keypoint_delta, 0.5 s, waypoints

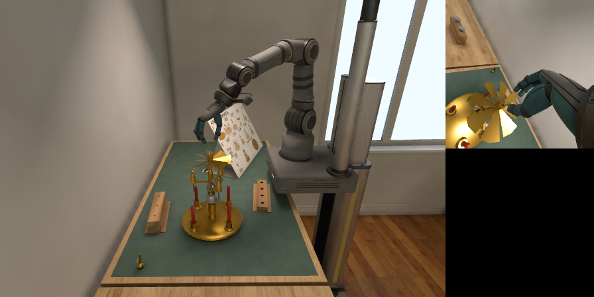R -45 294 749, -2 100 -1, -91 -2 -42, 27, tips 12 19 104, 20 59 105, 5 59 105. Base. Camera 1414, -1 40 92, 100 1 0

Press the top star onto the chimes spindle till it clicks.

R500496500504500503496500499t500500500i500499500m500500500 B500501500
